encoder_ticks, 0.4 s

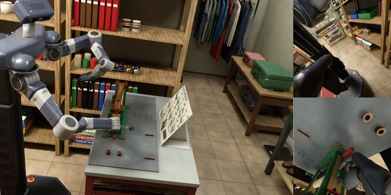R joints 25 59 -94 61 117 -51 105, 518 65 128, -2 100 -4, -8 -4 -100, 17, tips 13 28 124, 23 59 124, 5 61 125, -10 43 56, -22 42 51. L joints 39 98 -100 102 127 -108 -117, 298 199 278, -6 17 -98, 100 -5 -7, 43, tips 15 -18 124, 24 -75 126, 7 -76 125, -10 -40 66, -22 -39 59. Torso joints 667. Base. Camera 576 -1439 1114, 6 89 -46, 99 1 14
2338,2721,979,2741,3383,1467,3241,17,13,28,124,23,59,124,5,61,125,-10,43,56,-22,42,51,2491,3161,915,3208,3492,824,722,43,15,-18,124,24,-75,126,7,-76,125,-10,-40,66,-22,-39,59,667,0,0,2048

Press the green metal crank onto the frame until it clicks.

2339,2720,979,2741,3383,1467,3240,21,13,25,124,23,61,124,5,64,125,-10,44,55,-21,41,51,2490,3161,915,3208,3492,824,722,43,15,-18,124,24,-75,125,6,-76,125,-10,-41,66,-22,-39,59,667,0,0,2048
